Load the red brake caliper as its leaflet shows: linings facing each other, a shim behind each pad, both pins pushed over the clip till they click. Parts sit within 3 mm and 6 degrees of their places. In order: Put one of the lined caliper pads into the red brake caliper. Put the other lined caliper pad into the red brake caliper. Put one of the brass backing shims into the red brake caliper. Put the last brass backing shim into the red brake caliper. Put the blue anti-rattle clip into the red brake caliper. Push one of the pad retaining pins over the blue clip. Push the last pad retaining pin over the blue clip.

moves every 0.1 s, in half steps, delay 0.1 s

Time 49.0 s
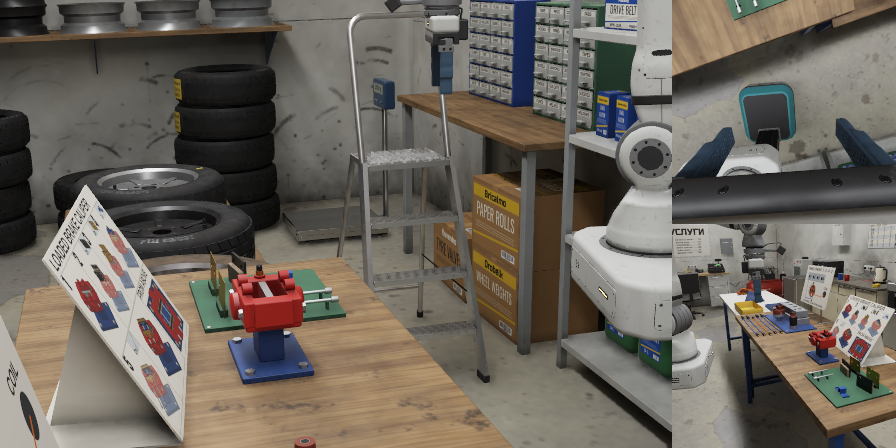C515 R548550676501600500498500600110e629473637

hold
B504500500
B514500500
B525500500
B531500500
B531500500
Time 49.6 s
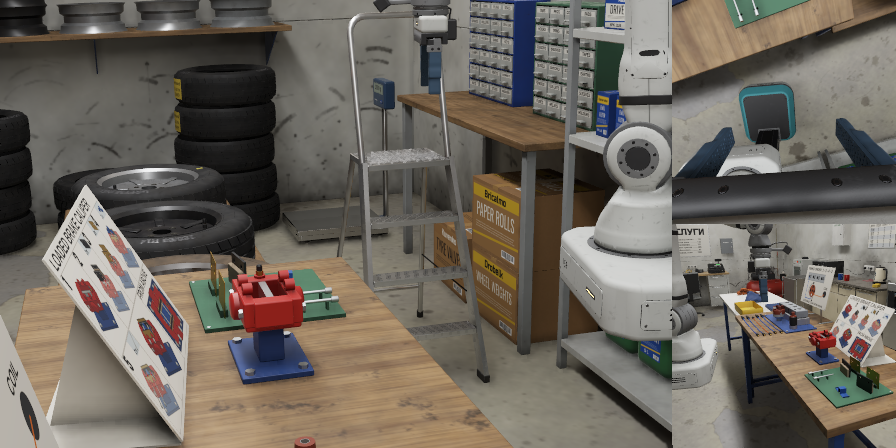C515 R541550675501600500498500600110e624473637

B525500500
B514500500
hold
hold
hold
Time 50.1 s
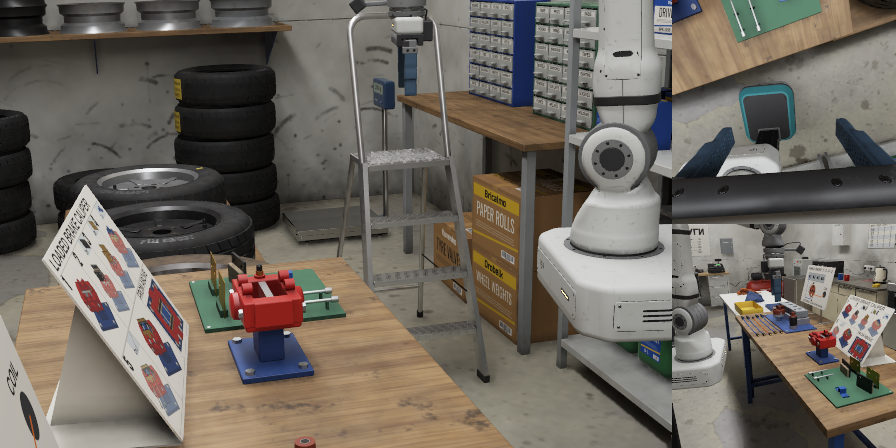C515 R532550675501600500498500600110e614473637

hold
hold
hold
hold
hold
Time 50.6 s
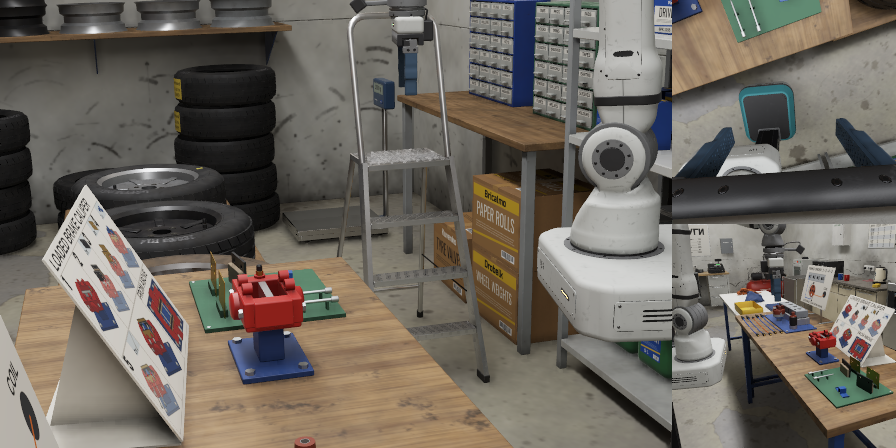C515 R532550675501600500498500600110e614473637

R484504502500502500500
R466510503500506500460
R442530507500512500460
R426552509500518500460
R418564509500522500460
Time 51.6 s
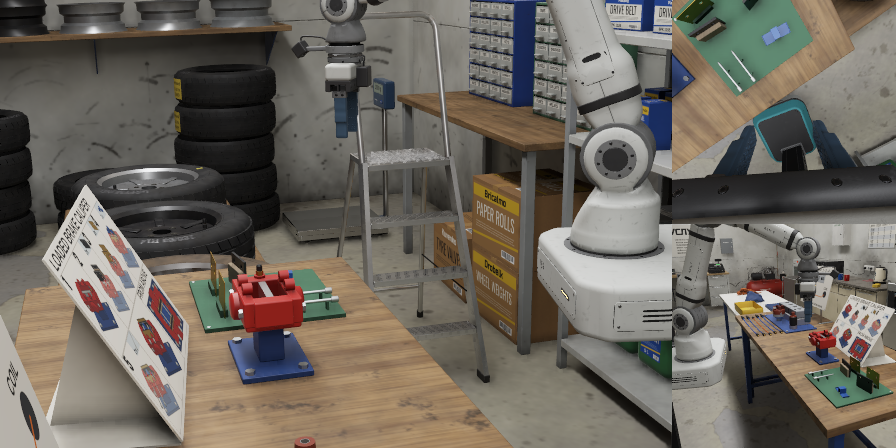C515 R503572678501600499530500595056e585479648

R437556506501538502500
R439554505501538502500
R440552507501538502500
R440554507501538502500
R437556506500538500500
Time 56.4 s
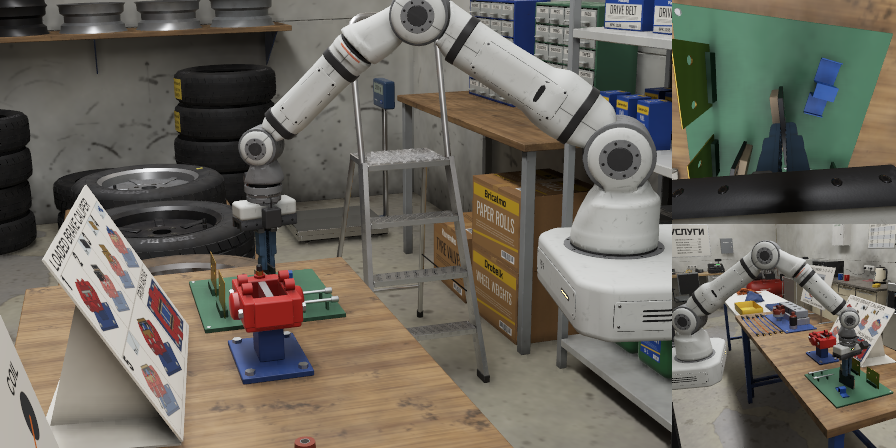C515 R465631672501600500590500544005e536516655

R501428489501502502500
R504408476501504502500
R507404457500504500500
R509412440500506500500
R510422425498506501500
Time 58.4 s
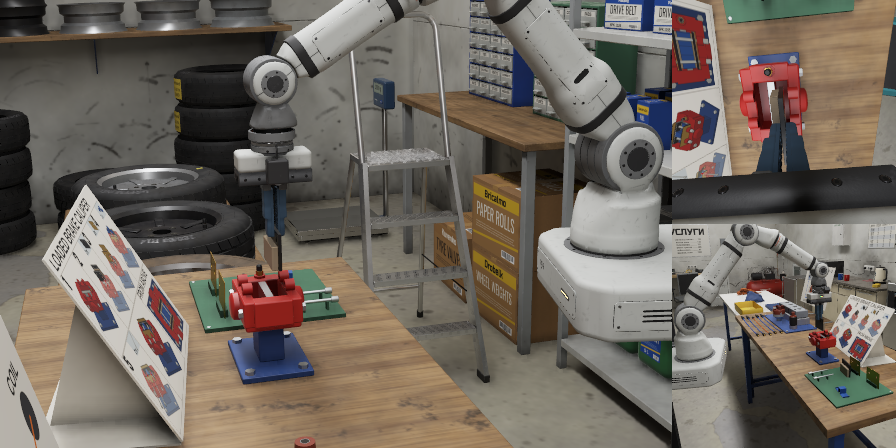C515 R476594596500600500597500524005e556495619

hold
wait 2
R502512501
R503526503499500498500
R503534503
R501536502
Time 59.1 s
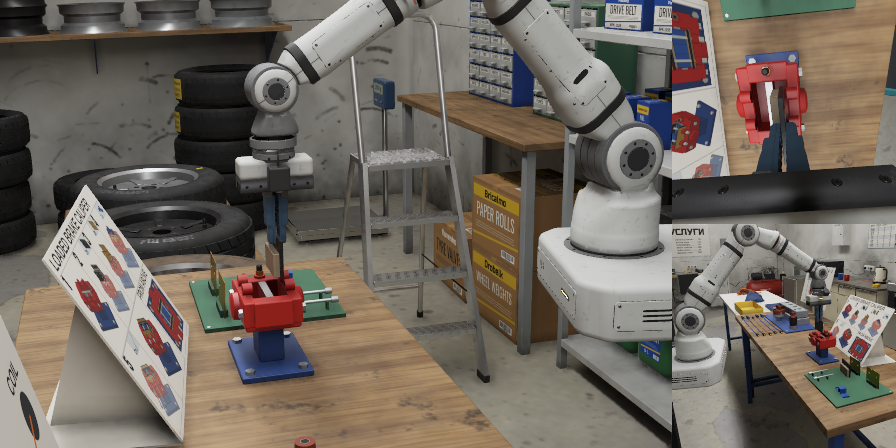C515 R476598597500600500597500524005e555496619

R502536501
R501538502
R498538501
R498536499
R499528498
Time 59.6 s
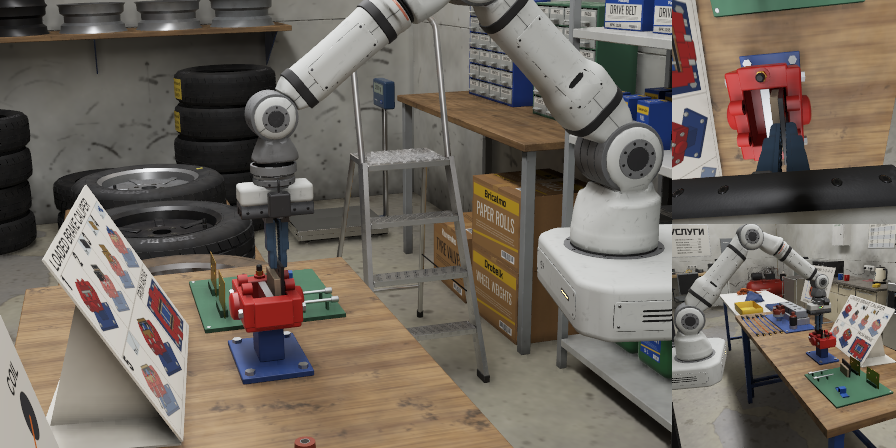C515 R476608597501600500597499524005e551499618

R500518500
hold
hold
R500500500
hold
R500502500500500500514
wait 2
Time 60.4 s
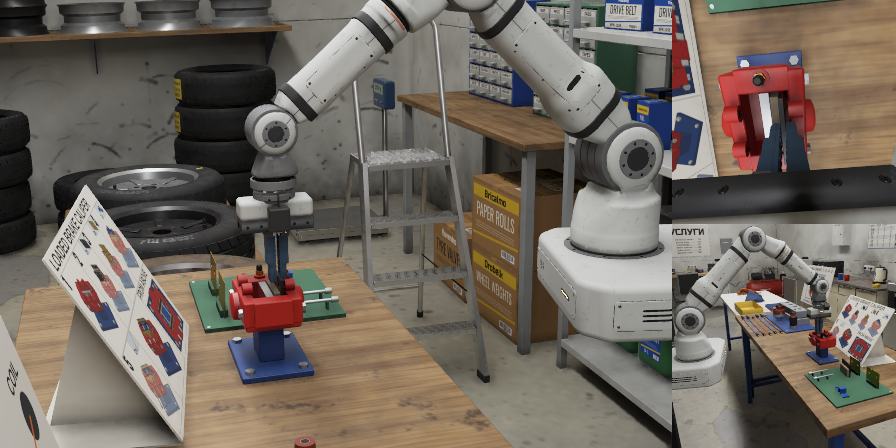C515 R476612597501600500597499524005e549501617

hold
hold
hold
hold
hold
R500478500
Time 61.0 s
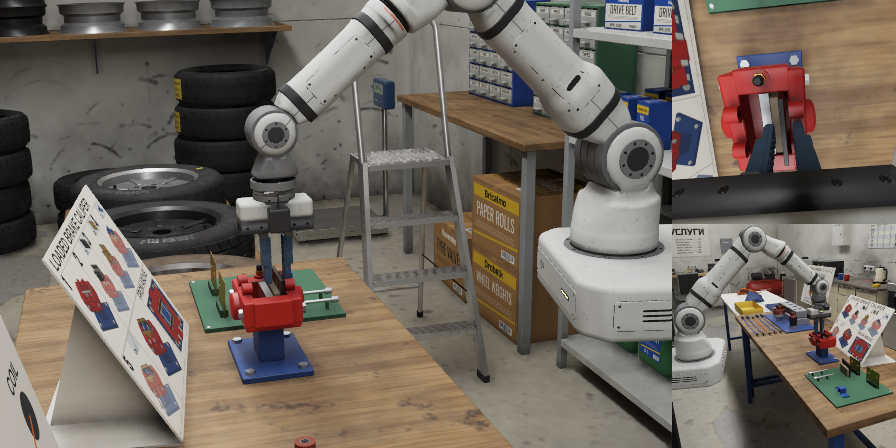C515 R476612597501600500597499524019e549501617

R499456504500500500510
R491440529
R480444557500502500500
R469472587500506500500
R462504601500508500500
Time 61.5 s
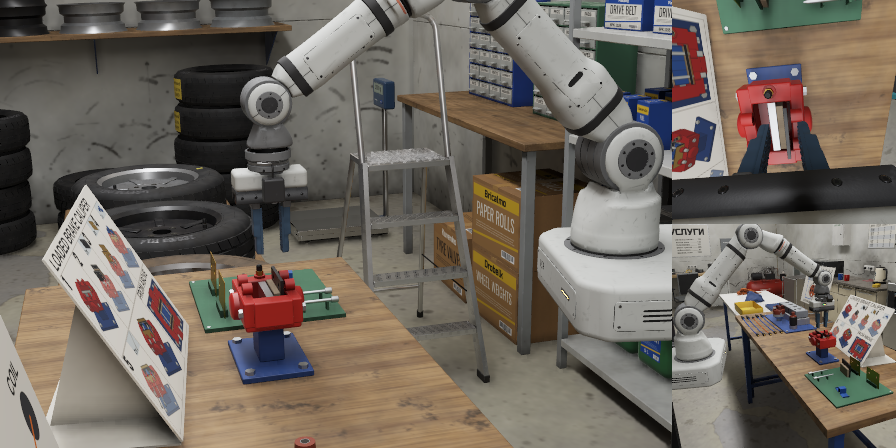C515 R473601604501600500597499523029e552498621

R461530605500510500500
R463542605500510500500
R464550600502510501500
R465556598502508501500
R468564591501508502500
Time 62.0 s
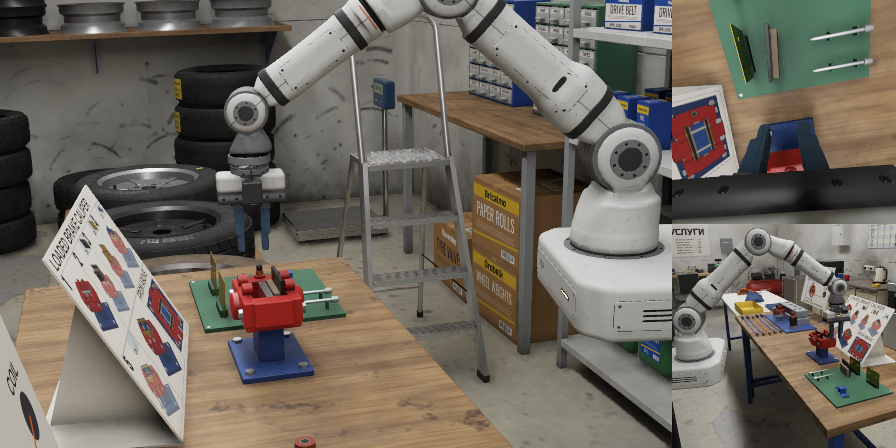C515 R463610631500600500599500515029e544504633

R470568582
R478562559501504502500
R488548534
R496526516
R499508504
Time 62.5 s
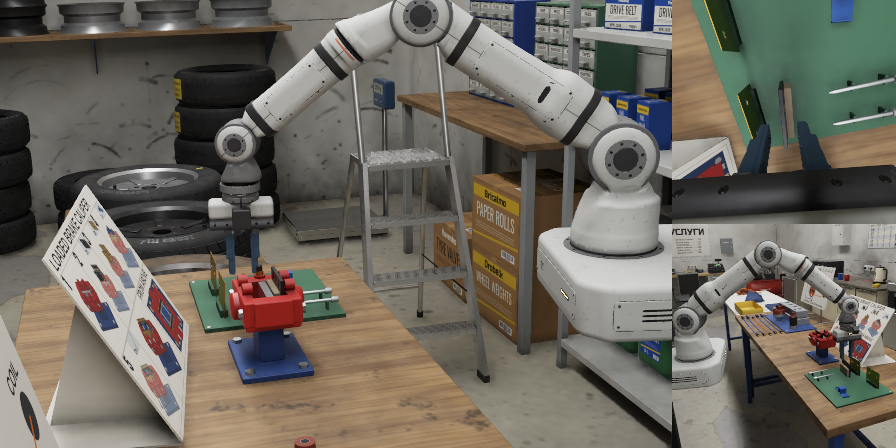C515 R457625647500600500599500511029e535515642

hold
hold
hold
R502510499
R502522501
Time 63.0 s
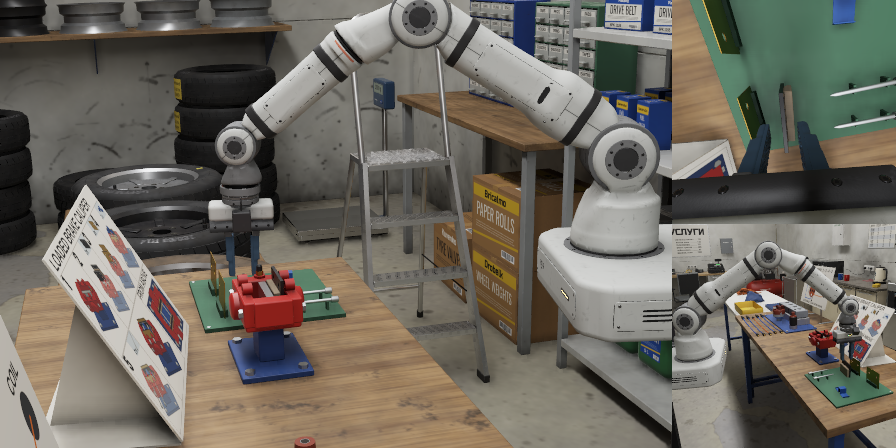C515 R457626647500600500599501511029e534516642

R501528502499500498500
R500524500
R500514500
R502506499
hold
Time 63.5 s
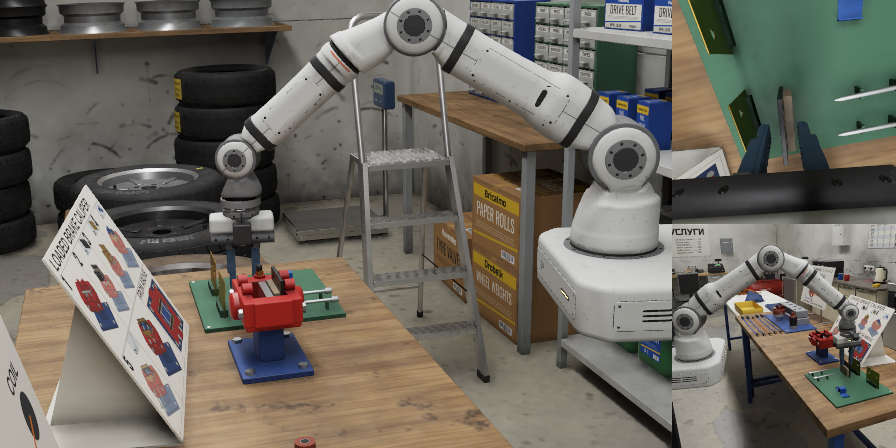C515 R457631647500600500599500511029e532519642

hold
R500498500500500500472
hold
hold
hold
hold
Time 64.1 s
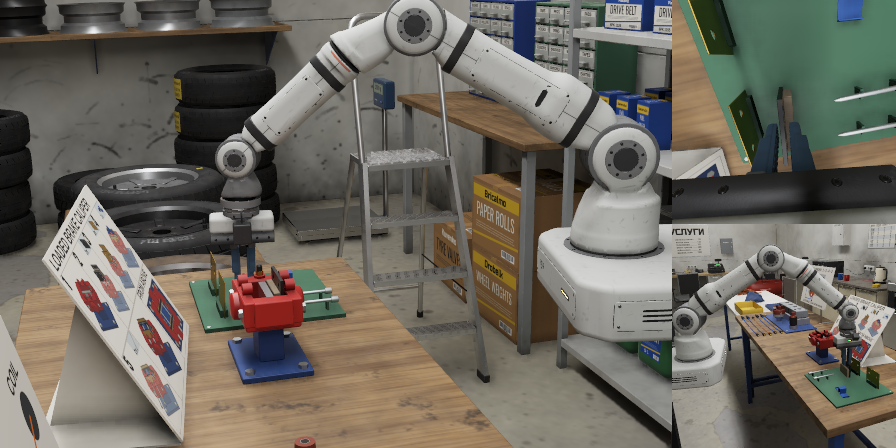C515 R457631647500600500599500511007e532519642

hold
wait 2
R500480500
R501456498
R500422494
R503398487500498500500
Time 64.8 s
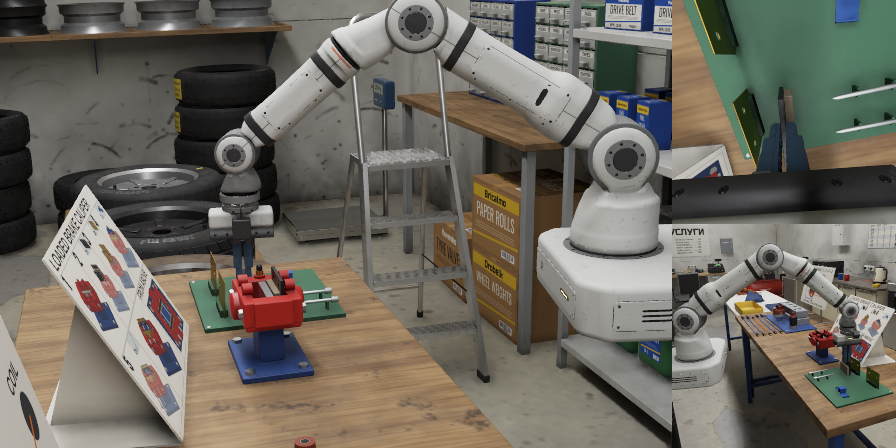C515 R457628647501600500599500511005e533517642

R504388474500494500500
R508394459500494500500
R511404439500494500500
R513416424500492500500
R516434409500492500500
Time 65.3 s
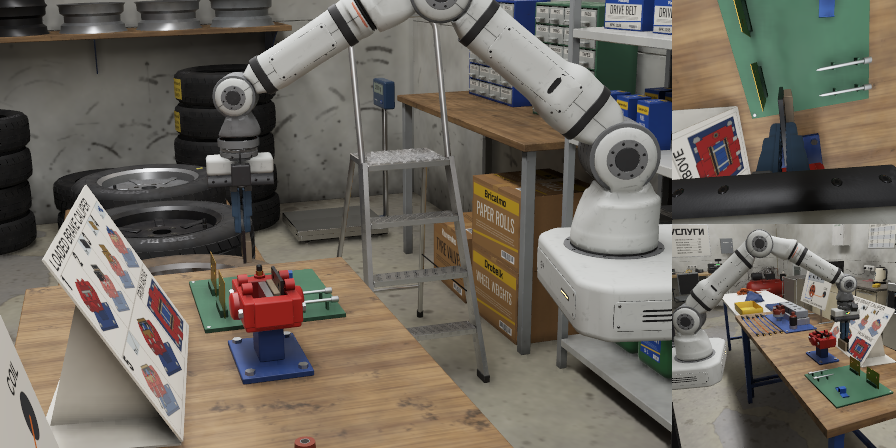C515 R459602638500600500599500515005e543505637

R518452400499492498500
R518470392499492498500
R519484390500492500500
R519498390500494500500
R519510396
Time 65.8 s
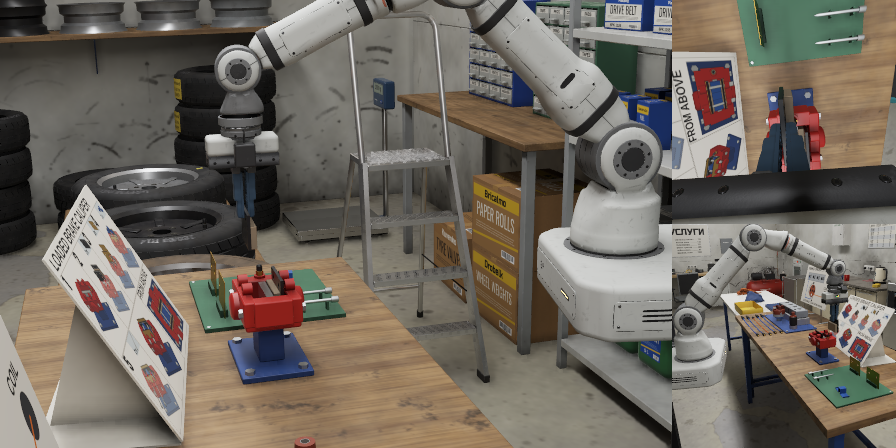C515 R463591613501600500597499522005e549500626

R514522420
R509524448500498500500
R506514476
R502504493
hold
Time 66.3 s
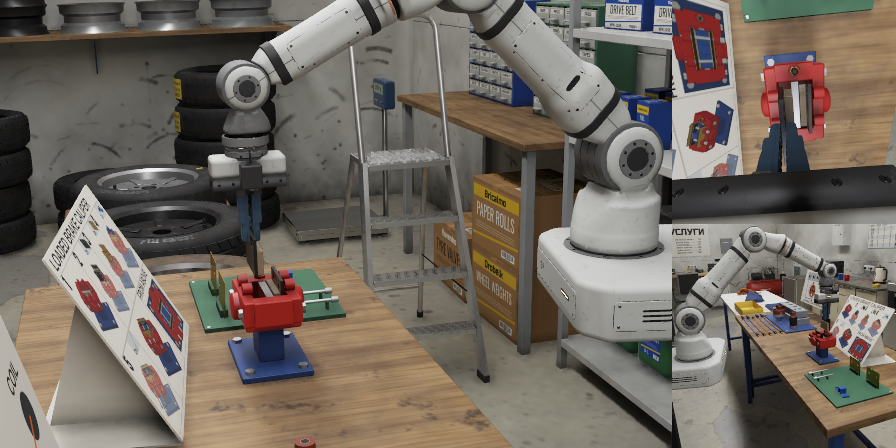C515 R466595595501600501597499524005e548501617

hold
hold
R500510500498500501500
R500524500
R500534500
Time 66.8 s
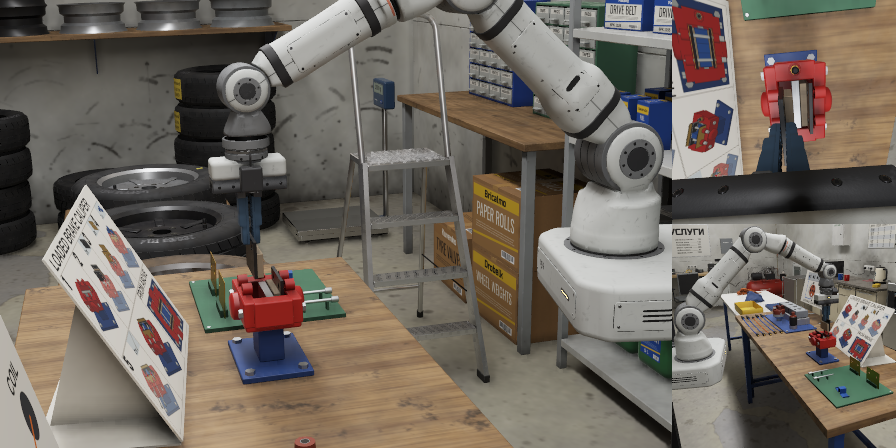C515 R466597595501600500597499524005e548502618

R500536500
R502536499
R502536501
R502536501
R502534501
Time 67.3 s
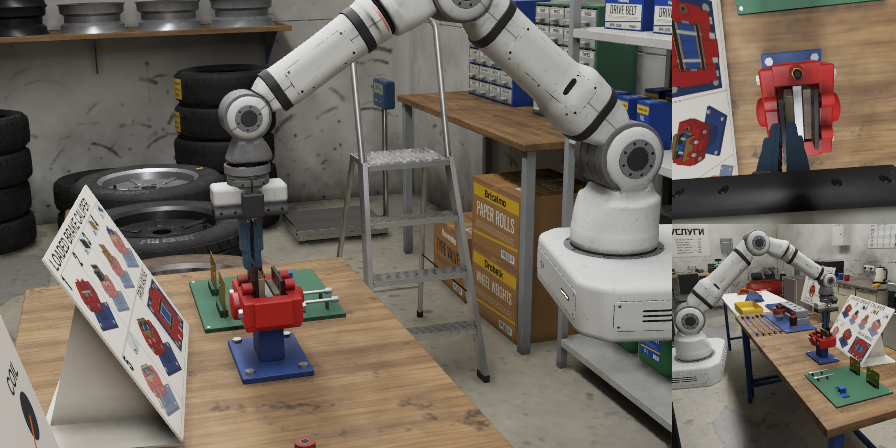C515 R466607595501600500597499524005e545505617

R502526501
R502518499
R502508499
hold
hold
R502500501499500498514
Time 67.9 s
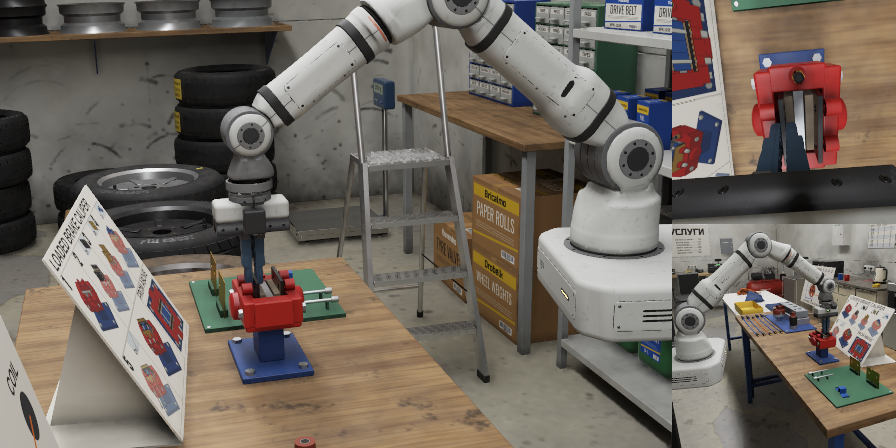C515 R467612595501600500597500524005e543507616

hold
hold
R500500500
hold
hold
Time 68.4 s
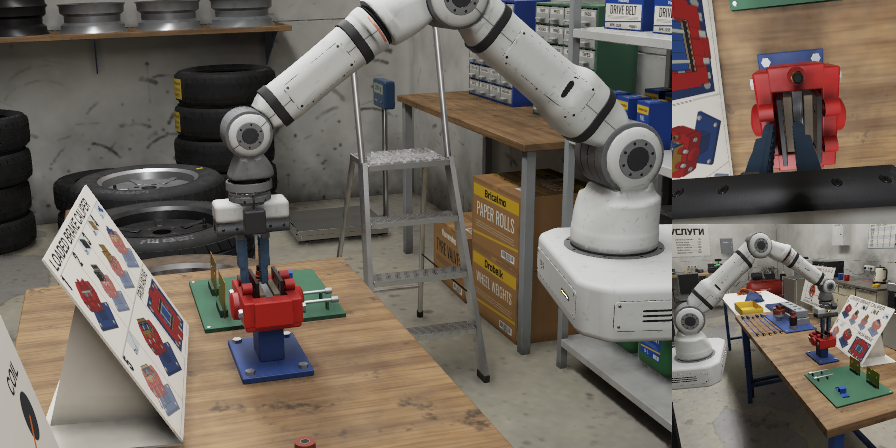C515 R467612595501600499597499524019e543507616

hold
hold
R500480500
R497460505501500502504
R488448532
R478456566
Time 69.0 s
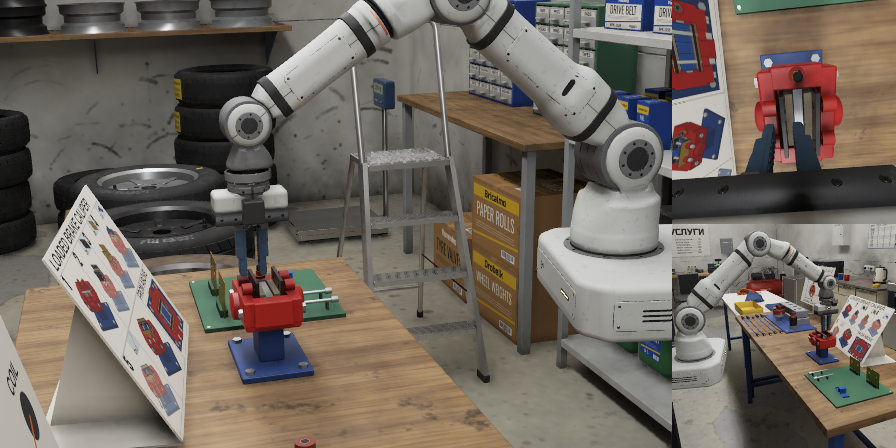C515 R466607595501600500597500524019e545505617

R466476593
R461500605
R459518606
R461528605
R463536605
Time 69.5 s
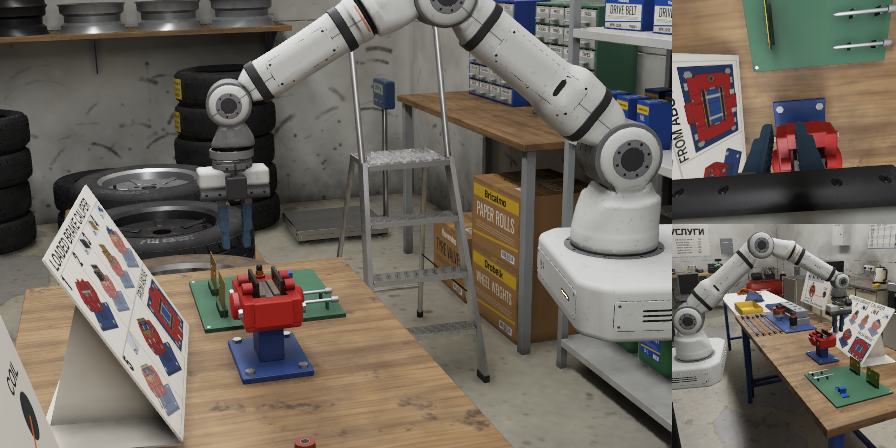C515 R457605620501600499597499524023e541507628

R464542600
R464554594
R470562582
R480560557
R489548530
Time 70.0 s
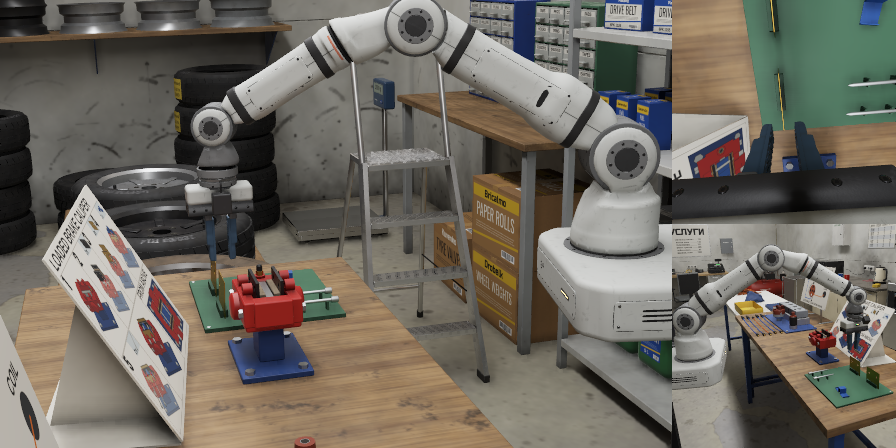C515 R448618644501600499597499524023e532519640

R496526509
R499508502
R501500502501500502500
R502500499
hold
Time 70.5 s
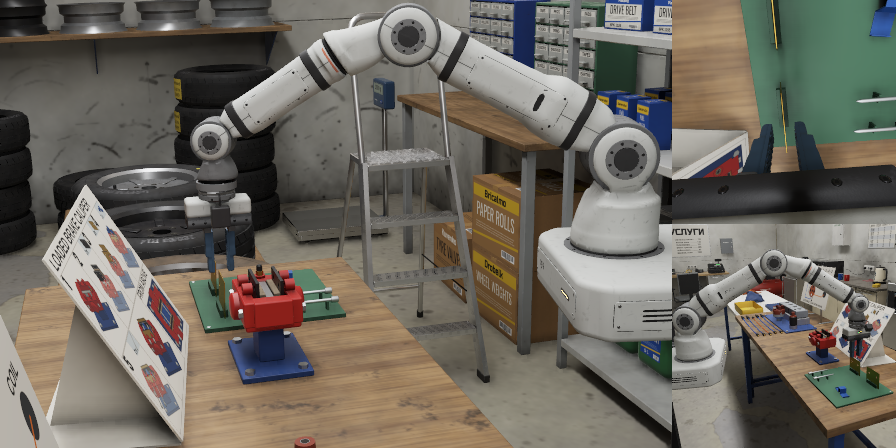C515 R447623646500600499597500524023e530523642

hold
R501508502
R501516502502500499500
R501522502
R500520500
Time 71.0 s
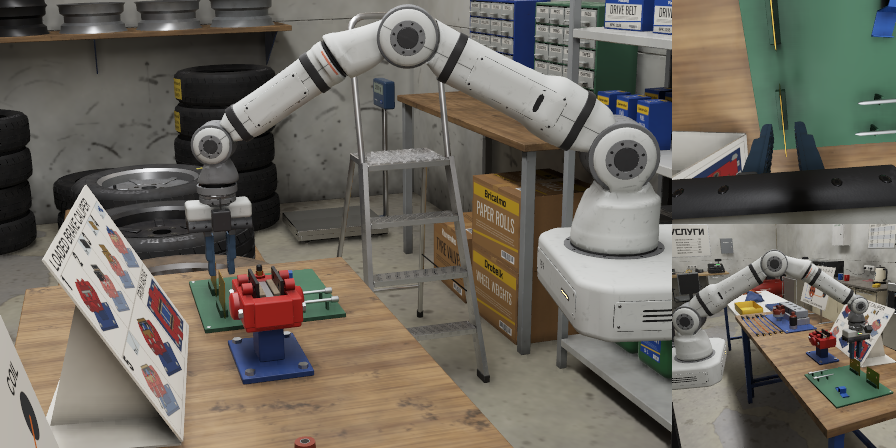C515 R447626646500600500597500524023e529523642

R500512500
R500504500
hold
hold
R500498500501500502478
hold
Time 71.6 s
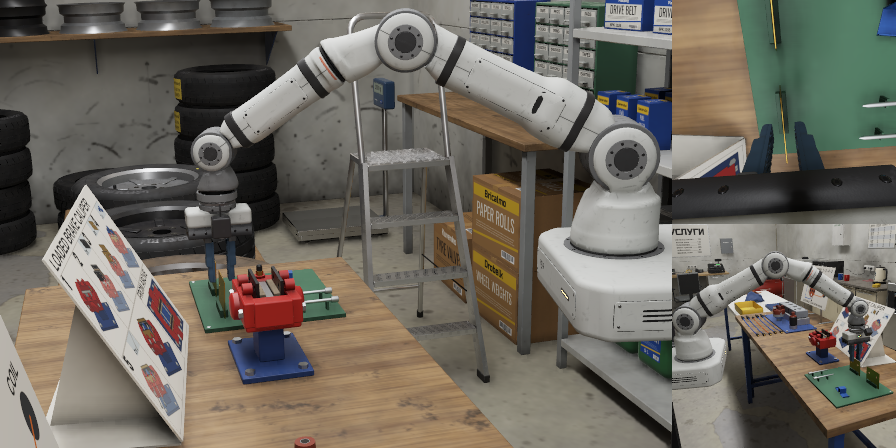C515 R447628646500600500597500524023e528525642

R500500500500500500500
R500500500
hold
hold
hold
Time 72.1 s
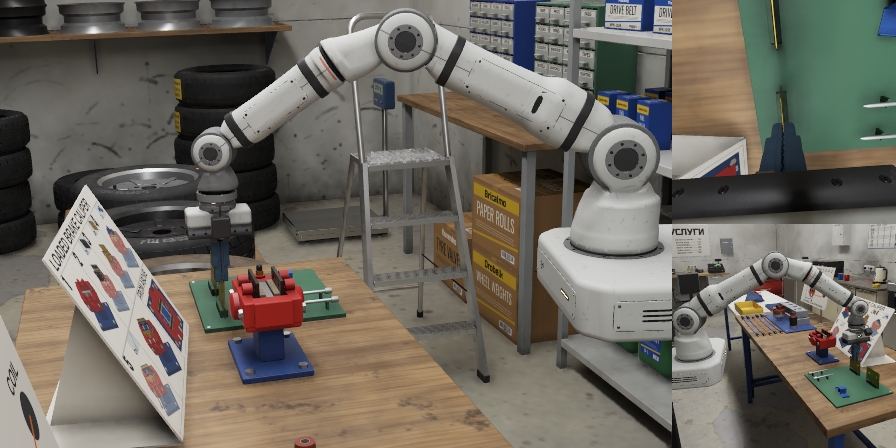C515 R447628646500600500597500524000e528525641

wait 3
R502482501
R502460499
R503434497
R506416490
R507404478
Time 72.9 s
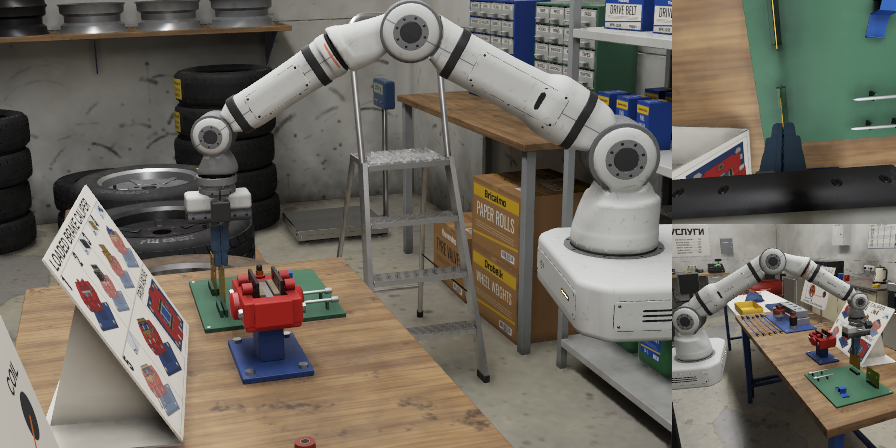C515 R447619646500600500597500524000e530521641

R511404464
R518410450
R523418438
R527428427
R528436418499500498500
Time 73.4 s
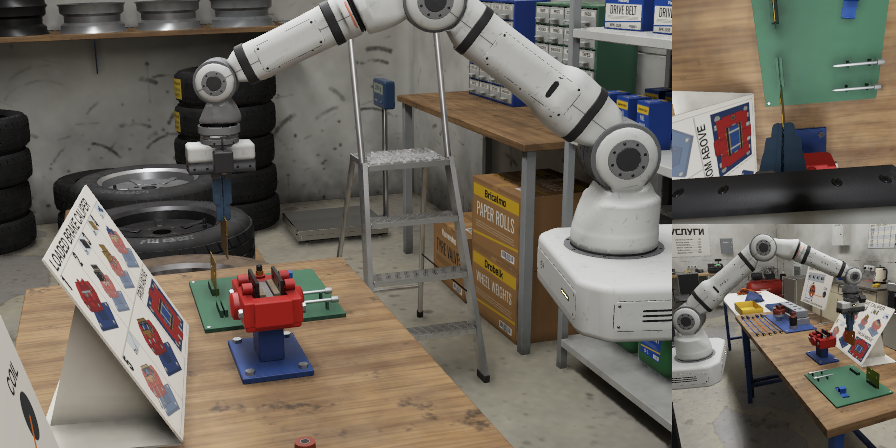C515 R452596634500600501597500524000e539509636

R531448411
R532458407
R533470405
R535482402
R533502405
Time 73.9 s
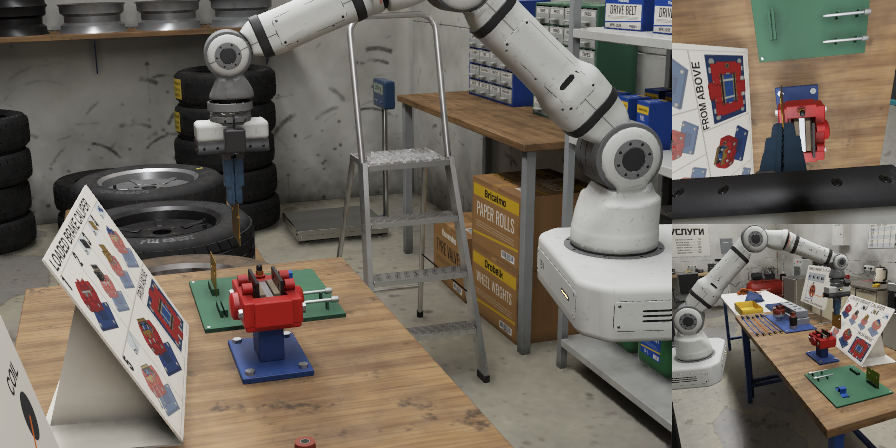C515 R460584611500600501597499524000e547501626

R531518411
R521532439
R510532468
R504522491
R501508498
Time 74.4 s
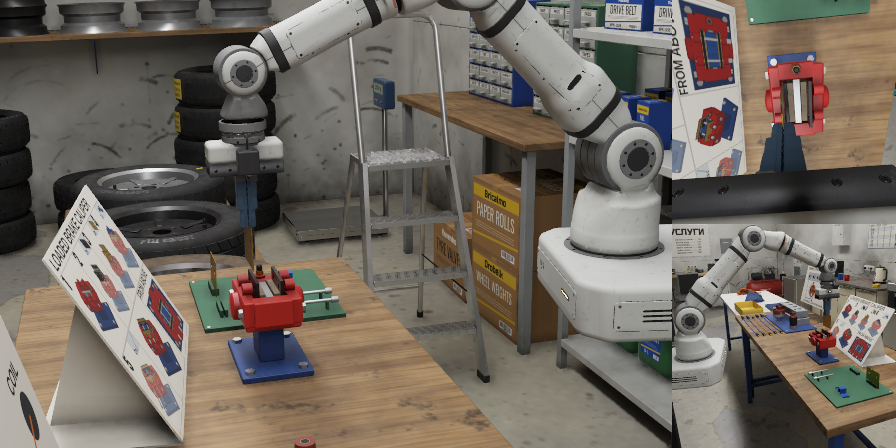C515 R465590594501600501597499524000e549500618

hold
hold
R500506500
R502514499
R502520499
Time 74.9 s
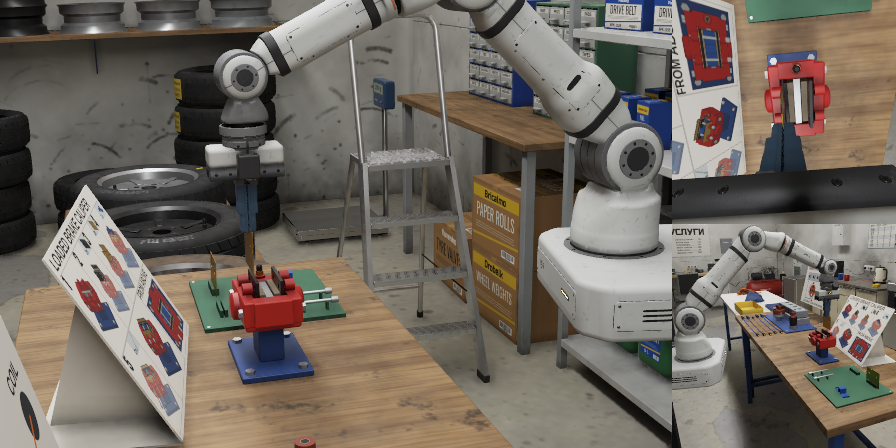C515 R465592594501600501597499524000e549501618

R502522499
R500524500
R500528500
R500534500
R500538500
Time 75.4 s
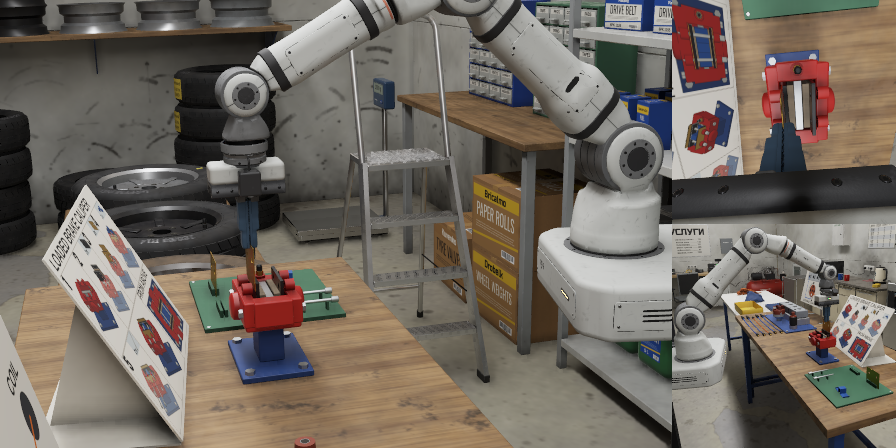C515 R466598594501600501597499524000e547502617

R500540500
R502540499
R500532500
R500522500
R500510500
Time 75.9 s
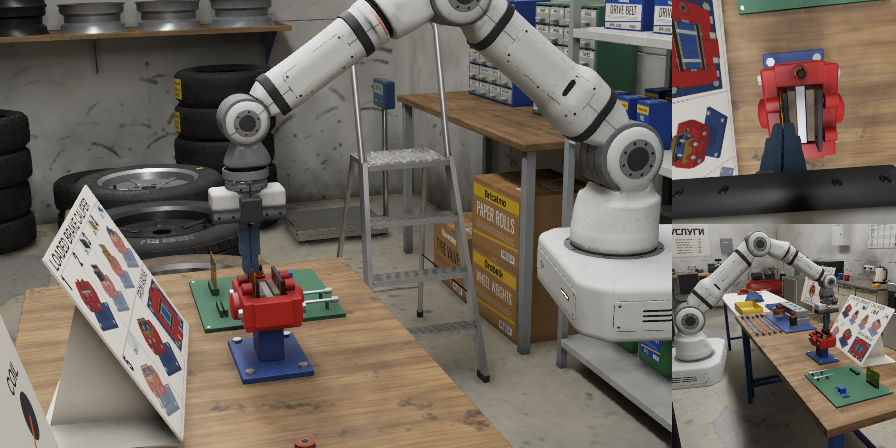C515 R466608594501600501597499524000e544506616

hold
hold
R502500499499500498514
hold
hold
R500500500
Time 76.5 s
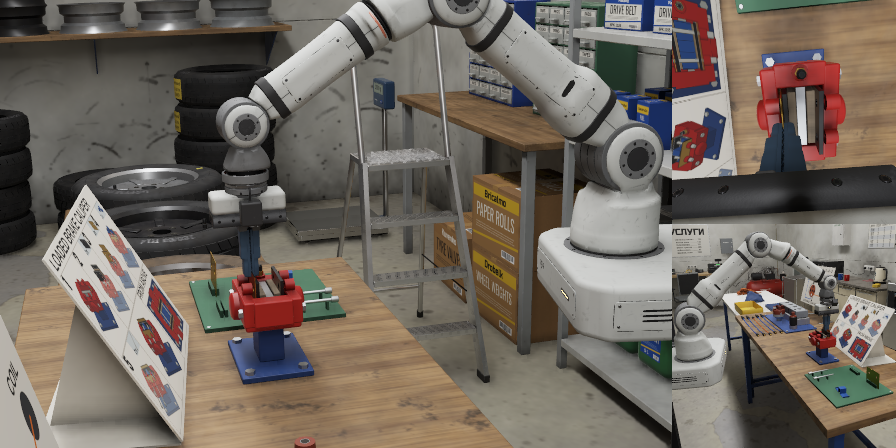C515 R466609594501600501597499524004e544506616

hold
hold
hold
hold
R501478502
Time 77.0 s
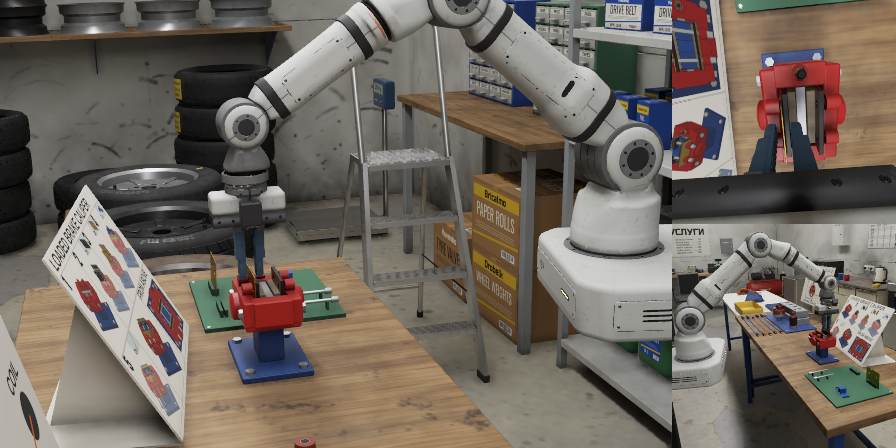C515 R466609594501600500597499524015e544507616

R497460511498500501508
R487458545
R474474583500500500500
R466490608
R465504612
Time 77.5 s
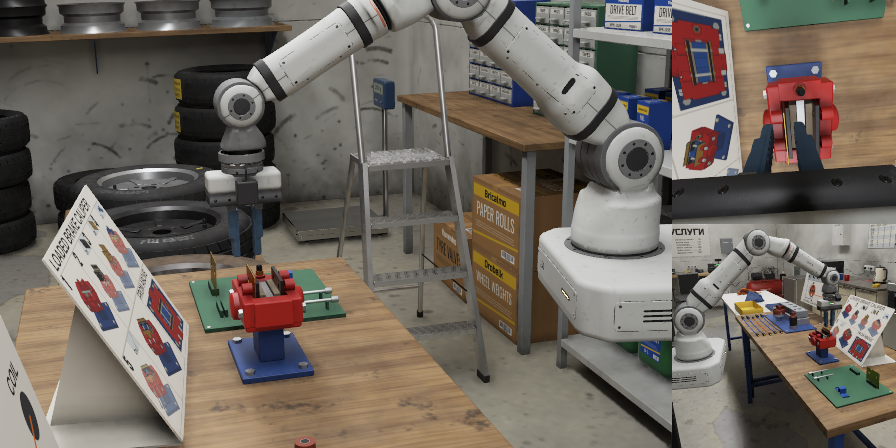C515 R463602603501600500597499524023e544504621

R466512610501500502500
R466520610
R466522610
R466524610
R466526610
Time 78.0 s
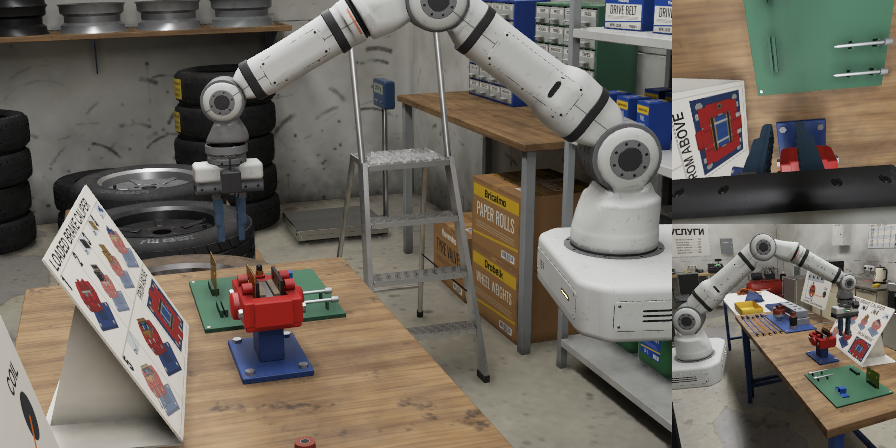C515 R454605631501600499597499525023e538510634

R466530608
R468534607
R467538606
R469542603
R471546594
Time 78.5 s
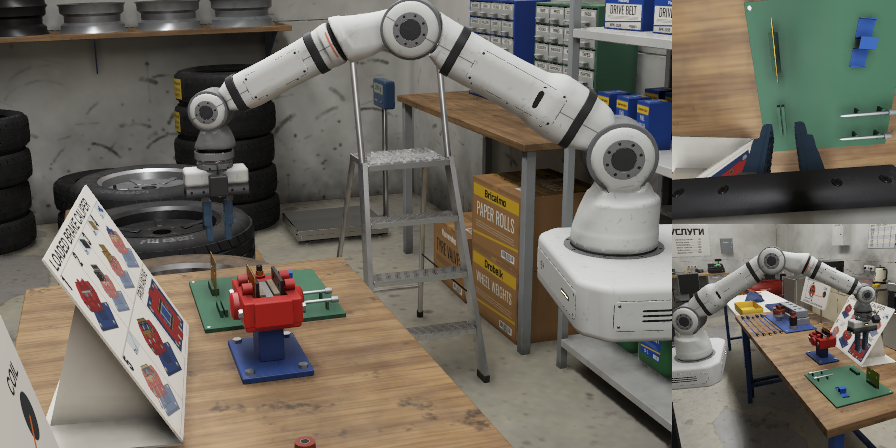C515 R445613659501600499597499525023e531522648

R479546571
R487538545
R494522518
hold
hold
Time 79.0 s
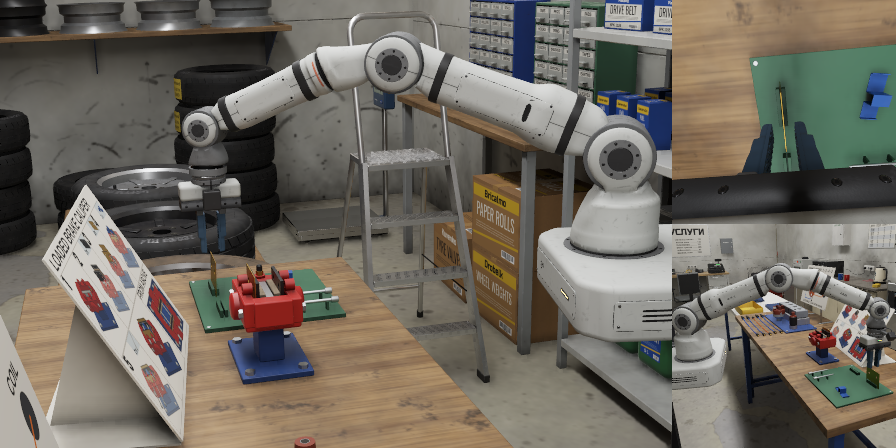C515 R440623675501600499597499524023e525536657

hold
hold
R498508501501500502500
R498518501
R500522500
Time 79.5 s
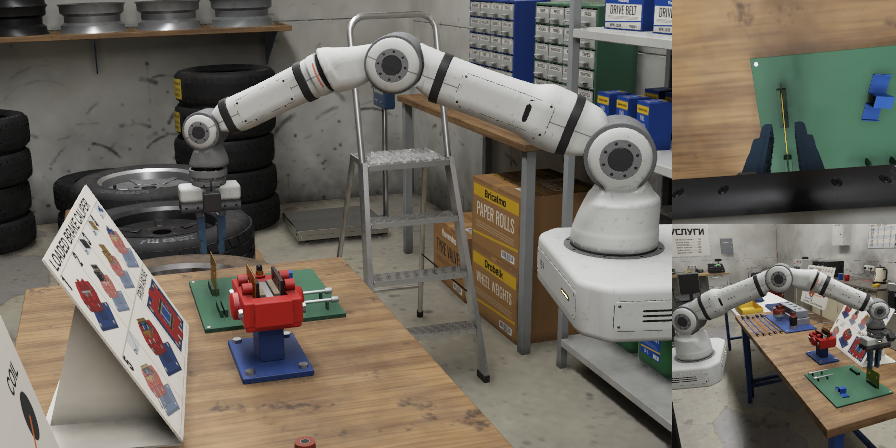C515 R439624675500600500597500524023e525536657

R500520500
R500512500
hold
hold
hold
R502500499502500499478
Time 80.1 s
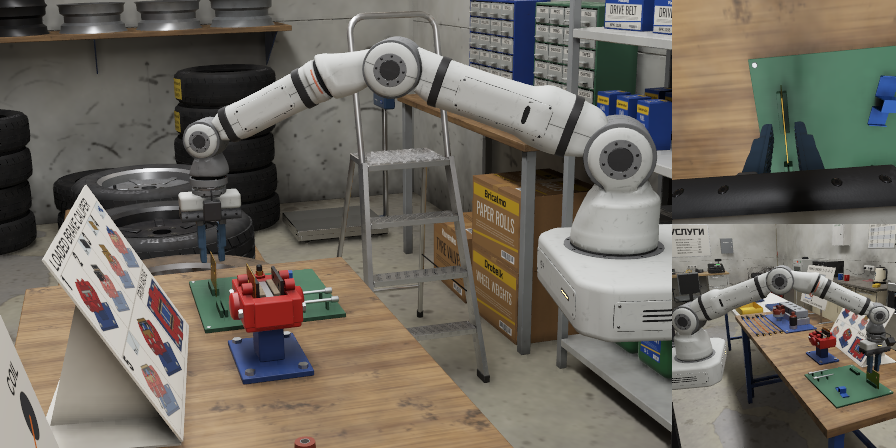C515 R439628675500600500597500524023e525537657

hold
hold
hold
hold
hold
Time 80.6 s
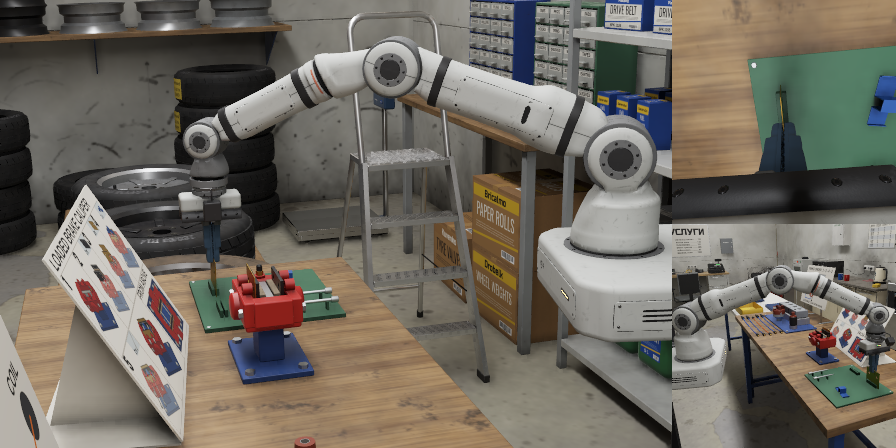C515 R439628675500600501597500524001e525537656

hold
hold
R501478502
R503456497
R511432479
R523422453
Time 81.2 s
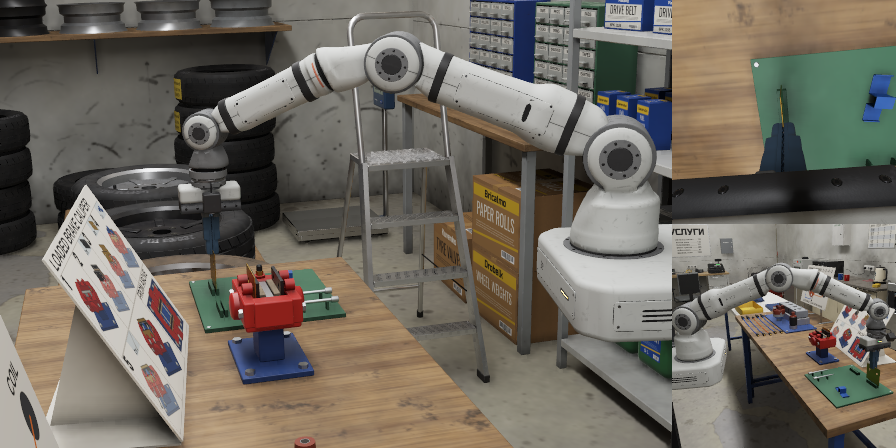C515 R440622675500600501597500524000e526535656

R531422430
R539428418
R543434410
R544438408
R544444406
